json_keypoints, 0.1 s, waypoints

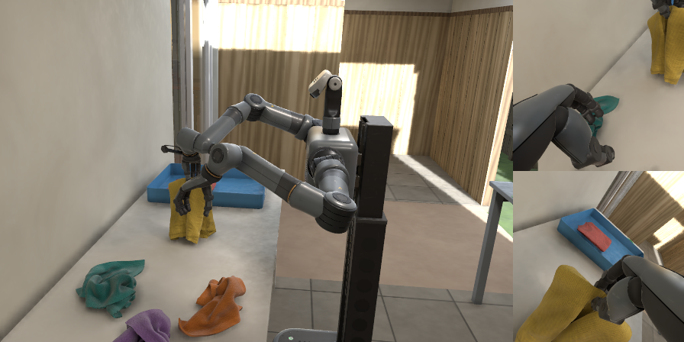R 582 2 1032, 0 1 -100, 8 -100 -1, 0, tips 17 45 121, 25 59 125, 6 58 125, -13 51 121. L 475 354 1062, 0 0 -100, -97 26 0, 50, tips 17 -14 124, 27 -80 125, 6 -80 125, -16 -80 121. Base. Camera 186 1628 1605, 8 -95 -30, -100 -9 3
{"right": {"points": [582.1, 0.6, 1152.1, 581.7, 11.9, 1032.2, 583.2, -8.0, 1032.0], "thumb": [17.2, 45.0, 120.7], "index": [24.6, 58.8, 125.0], "middle": [5.6, 57.6, 124.9], "ring": [-12.9, 51.1, 121.1]}, "left": {"points": [474.9, 353.9, 1181.9, 441.1, 363.2, 1062.0, 508.5, 345.0, 1061.9], "thumb": [16.6, -13.8, 123.5], "index": [26.6, -79.9, 124.7], "middle": [5.6, -80.3, 124.7], "ring": [-15.6, -80.3, 120.8]}, "base": [0.0, 0.0, 0.000]}

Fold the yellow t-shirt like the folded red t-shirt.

{"right": {"points": [582.5, -7.4, 1161.0, 582.6, 9.4, 1041.7, 583.0, -10.6, 1040.6], "thumb": [21.3, 69.8, 107.6], "index": [22.6, 37.9, 115.9], "middle": [5.6, 46.9, 120.3], "ring": [-13.0, 50.8, 121.0]}, "left": {"points": [473.6, 353.7, 1181.9, 439.9, 362.9, 1062.0, 507.1, 344.8, 1061.9], "thumb": [16.6, -13.5, 123.5], "index": [26.1, -80.2, 124.7], "ring": [-15.2, -80.6, 120.8]}, "base": [-0.3, 0.0, 0.000]}
